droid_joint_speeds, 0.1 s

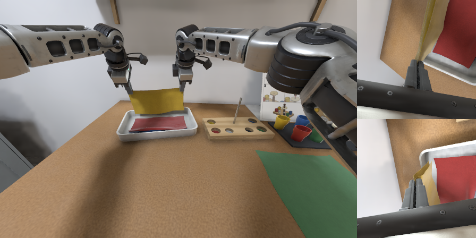R joints 115 8 -110 46 -77 73 -54, 663 -91 161, 47 1 -88, -88 -1 -47, 2. L joints 116 15 -110 52 -79 73 -54, 660 139 158, 47 1 -88, -88 0 -47, 2. Torso joints 229. Base. Head -7 31. Camera 129 -11 324, 85 -10 -52, -12 -99 0

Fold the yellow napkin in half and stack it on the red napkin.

[-0.07, -0.11, 0.00, -0.23, -0.03, -0.06, -0.11, 0.96, -0.07, -0.06, 0.00, -0.14, -0.05, -0.09, -0.05, 0.96, 0.000, 0.000, 0.000, 0.00, 0.00, 0.00]
